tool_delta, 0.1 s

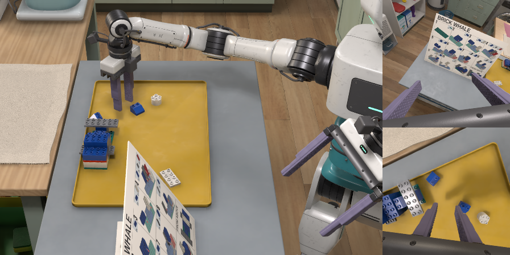R -191 1112 1510, -1 100 0, 52 1 85, 44. L 228 862 860, -64 76 -7, -45 -30 84, 128. Base. Camera 1185, 0 62 78, 100 -1 0

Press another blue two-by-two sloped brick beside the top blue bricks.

R494543517499500527500 L500500500500500500500 B500500500
